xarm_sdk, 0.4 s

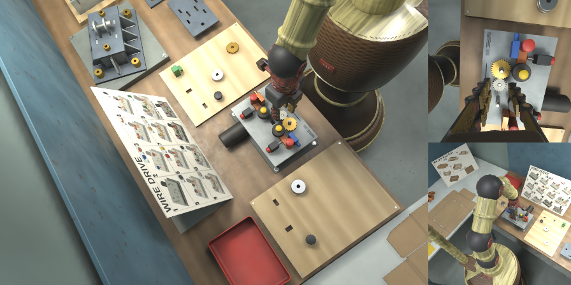R 465 40 85, 0 0 -100, 100 -2 0, 35. Camera 776 287 1007, -11 -33 -94, -72 68 -15
arm.set_servo_cartesian([465.2, 40.2, 85.0, -179.8, 0.0, 89.1])
arm.set_gripper_position(228)

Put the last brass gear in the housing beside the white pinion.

arm.set_servo_cartesian([448.9, -14.7, 132.2, -180.0, 0.1, 92.6])
arm.set_gripper_position(383)
